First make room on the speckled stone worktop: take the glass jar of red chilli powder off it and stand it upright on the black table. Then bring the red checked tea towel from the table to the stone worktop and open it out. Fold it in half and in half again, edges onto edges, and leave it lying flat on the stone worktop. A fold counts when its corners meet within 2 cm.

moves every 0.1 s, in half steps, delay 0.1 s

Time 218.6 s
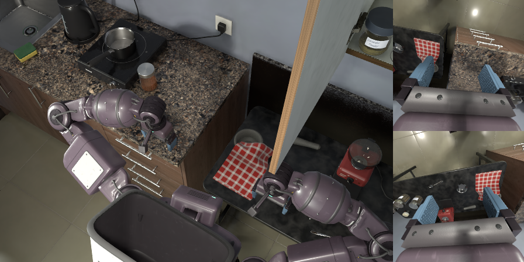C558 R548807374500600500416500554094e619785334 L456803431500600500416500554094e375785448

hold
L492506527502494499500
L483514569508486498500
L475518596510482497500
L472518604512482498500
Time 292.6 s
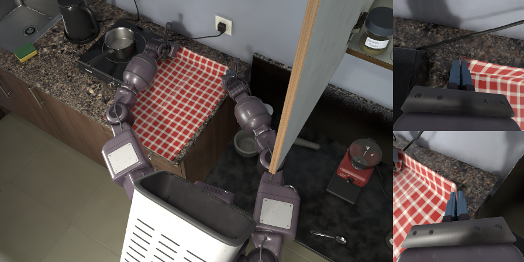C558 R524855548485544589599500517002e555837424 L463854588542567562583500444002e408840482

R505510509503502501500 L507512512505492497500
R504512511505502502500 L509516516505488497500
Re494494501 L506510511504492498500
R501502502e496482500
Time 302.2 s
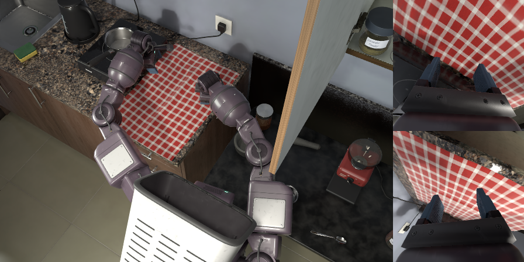C558 R496847513489593536483534407070e543816422 L440848556519598511478515404070e397830476

R480512488486524524500e495500503 L484512479495524512500
R483516489485524522500e499508503 L485518481493524513500
R481522490485524522500e504514503 L486526483494524515500
R484526491486524524500e509512504 L485528485496524514500
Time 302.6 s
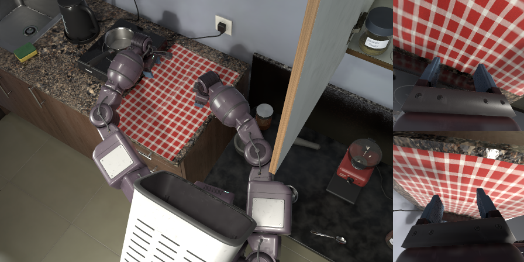C558 R492851511479594529461519410070e543817423 L437852552510599504459508409070e395830475

R484528491486524524500e513514502 L484532484496522514500
R484530491486524524500 L485534485496522514500
R486530492486522521500 L488534486495522512500
R493520495491514512500 L492522493498514508500
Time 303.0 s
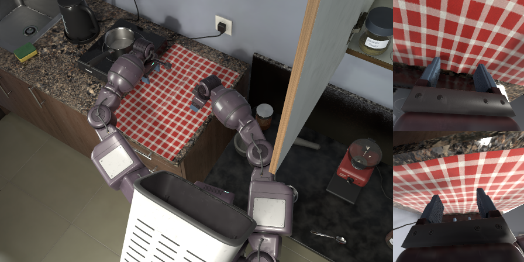C558 R489857509468592524444502417070e546821423 L433859549501600500444501417070e392831473

R497506499497504504500
R497498499 L499498498
hold
hold
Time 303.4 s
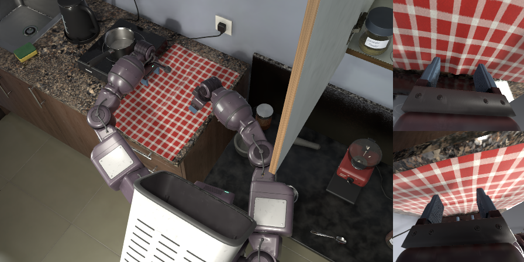C558 R488858509467591523442500418070e546822424 L433859548500600500442500418070e392831473

hold
R500502500
R500504500
hold
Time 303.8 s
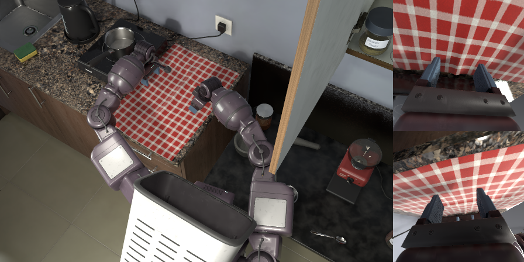C558 R488858509467591523443500418070e546822424 L433859548500600500442500418070e392831473

hold
hold
R501512502 L500514500
R504526503 L500530500
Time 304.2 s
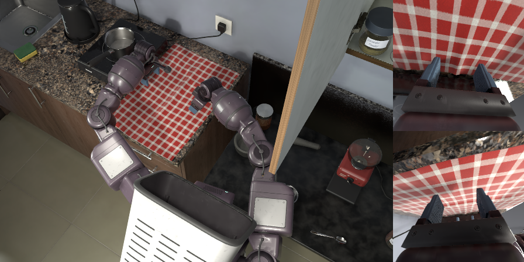C558 R488859509467591523443500418070e546823424 L433860548500600500442500418070e392831473

R504532503 L499534498
R503524501 L499524498
R500518500e502502499 L499518498
R500516500e500498500 L500516500
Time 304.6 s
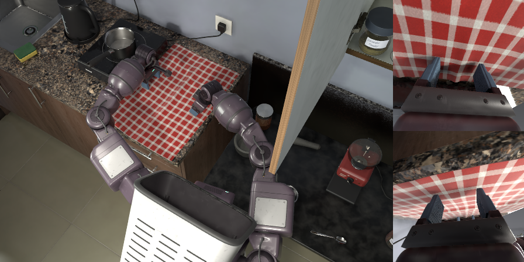C558 R489865509467591523443500418070e547825424 L433866548500600500442500418070e391832472

R501510502e500500500 L501512502
R500506500e500502500
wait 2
R500506500500500500490 L500504500500500500490
R500506500500500500490 L500504500500500500490
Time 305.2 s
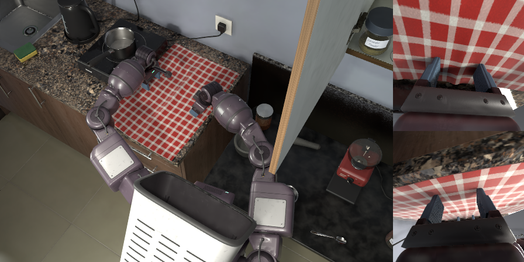C558 R489865509467591523443500418070e547825424 L433867548500600500442500418070e391832472

R500506500500500500490 L500504500500500500490
hold
R501506502500500500490
L501504502500500500496
